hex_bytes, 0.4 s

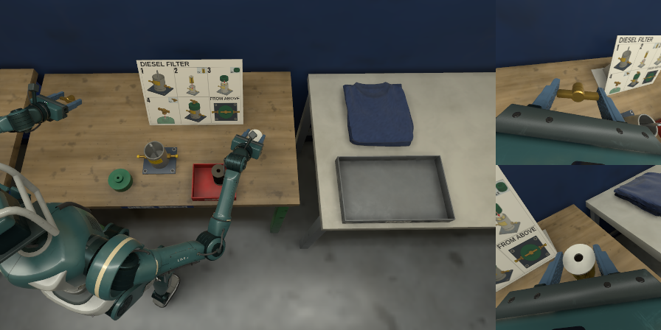R 33 1240 628, 34 53 78, 92 -2 -39, 54. L -656 1117 716, 34 57 75, 91 0 -41, 68. Base. Camera 1405, 0 93 37, 100 0 0

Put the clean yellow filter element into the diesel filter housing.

8623F7560A0880B6CC98D800800800800800800781800800800
